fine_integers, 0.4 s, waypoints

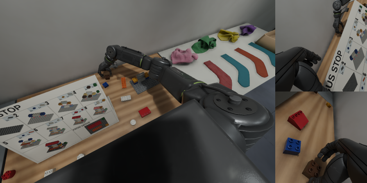R 615 -23 38, 0 0 -100, 29 96 0, 44, tips 12 11 104, 20 67 105, 5 68 105, -9 34 56, -18 33 50. L 380 381 317, 0 0 -100, -82 57 0, 81, tips 13 10 103, 18 -89 104, 3 -90 105, -11 -90 102, -24 -88 86. Base. Camera 113 -28 561, 45 -23 -86, -45 -90 0
61537,-2276,3846,-4529,-31070,22,4422,1229,1071,10422,1980,6749,10515,501,6756,10489,-855,3357,5572,-1825,3287,4975,37973,38054,31710,14608,-27780,52,8060,1263,1034,10330,1774,-8906,10425,336,-8956,10524,-1054,-9010,10210,-2367,-8789,8573,0,0,0

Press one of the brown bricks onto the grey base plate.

61556,-2253,1925,-4549,-31080,30,4456,1298,1013,10417,1980,6735,10515,497,6758,10488,-862,3396,5529,-1829,3292,4932,37977,38052,31708,14615,-27792,55,8060,1263,1034,10330,1774,-8906,10425,336,-8956,10524,-1054,-9010,10210,-2367,-8789,8573,-25,0,0
